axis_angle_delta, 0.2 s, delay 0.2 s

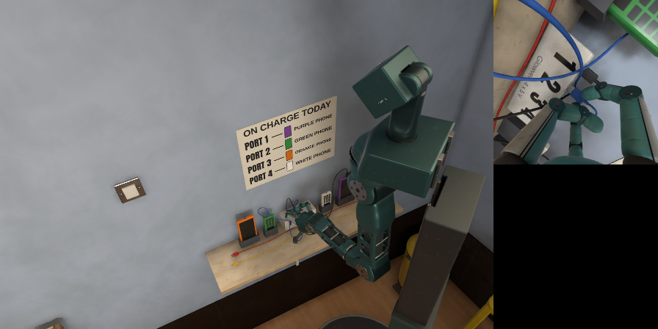R 448 -192 79, 82 -50 -29, 31 -4 95, 26, tips 0 30 106, 17 10 137, -13 8 135. Base. Camera -116 713 1285, 51 -57 -65, -81 -58 -12

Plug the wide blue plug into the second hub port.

position: 0.0 0.1 -0.3; rotation: -0.05 1.00 0.01 0.5; gripper: 1.1; thumb: 0.0 -0.1 0.0; index: -1.4 -0.8 -1.0; middle: 1.2 -0.6 -0.9
